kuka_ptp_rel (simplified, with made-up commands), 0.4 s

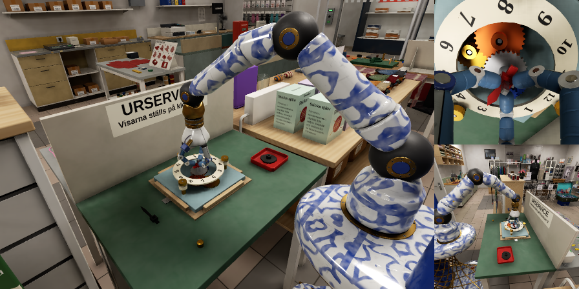R joints -16 42 1 85 0 54 15, 569 147 74, -1 0 -100, 100 1 -1, 17, tips 0 -16 133, 14 8 133, -14 8 133. Torso joints 523. Base. Camera 11 580 549, 63 -60 -49, -70 -72 -2

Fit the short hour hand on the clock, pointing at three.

PTP_REL {A1 0.02, A2 -0.19, A3 0.00, A4 0.30, A5 0.00, A6 -0.12, A7 -0.02}
GRIP(32.5)
SET_thumb({thumb_x 0.0, thumb_y -9.0, thumb_z 0.2})
SET_index({index_x 8.4, index_y 5.5, index_z -0.1})
SET_middle({middle_x -7.3, middle_y 4.5, middle_z 0.1})
